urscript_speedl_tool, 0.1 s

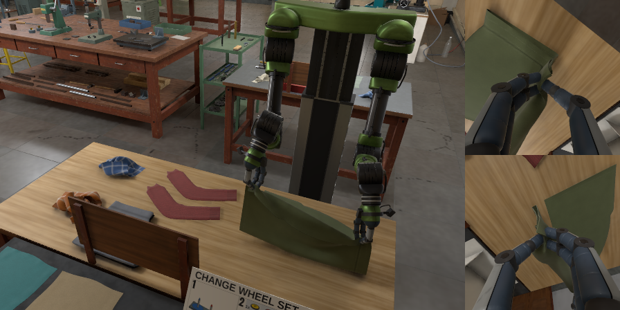R 100 774 1040, 1 100 1, 67 -1 74, 0, tips 0 -6 146, 12 11 146, -12 11 147. L 468 878 890, 0 100 2, 5 2 -100, 0, tips 0 6 145, 12 -10 146, -12 -9 147. Base. Camera 1832, 2 53 85, 100 -3 0

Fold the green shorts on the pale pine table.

speedl(in_tool([0.033, 0.078, 0.040, 0.00, 0.00, 0.00]), a=5) # right
rq_move(255) # right
set_thumb([0.000, 0.000, 0.000]) # right
set_index([0.000, 0.000, 0.000]) # right
set_middle([0.000, 0.000, 0.000]) # right
speedl(in_tool([0.018, -0.037, 0.020, 0.00, 0.00, 0.00]), a=5) # left
rq_move(255) # left
set_thumb([0.000, 0.000, 0.000]) # left
set_index([0.000, 0.000, 0.000]) # left
set_middle([0.000, 0.000, 0.000]) # left
set_base([0.000, 0.000, 0.00])
